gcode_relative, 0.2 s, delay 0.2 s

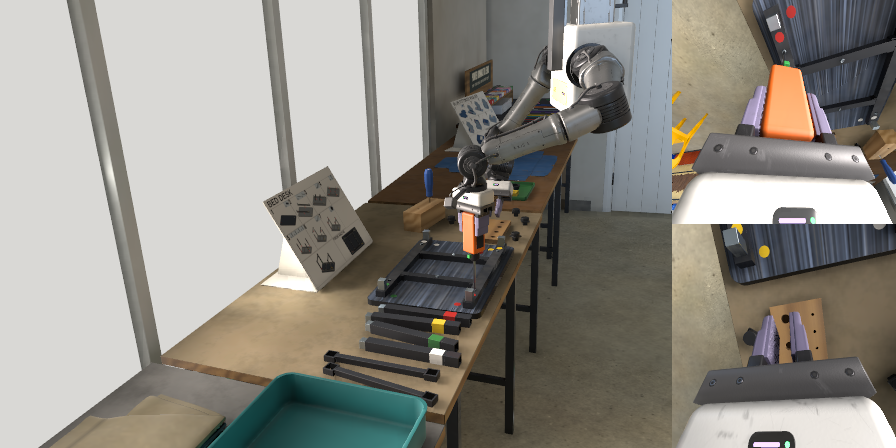R 316 138 96, 22 58 -79, 94 -34 1, 16. L 424 607 211, -1 -1 -100, 67 -74 0, 42. Base. Camera 565 2134 754, 13 -94 -32, -99 -11 -8

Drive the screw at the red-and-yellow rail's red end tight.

T2 G91 G1 X0.4 Y-0.6 Z13.0 A0.0 B0.0 C1.0 S31.8
